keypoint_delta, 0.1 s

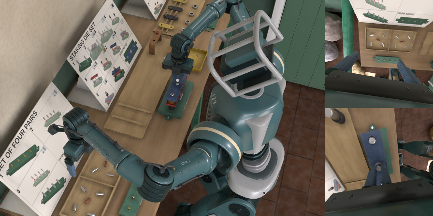R 97 1481 1369, 0 100 1, 95 0 -32, 14. L -226 1326 869, 0 100 0, 46 0 89, 110. Base. Camera 1608, 2 77 63, 100 -2 0

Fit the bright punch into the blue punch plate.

R500501500486500505514500495 L500500500 B500500500
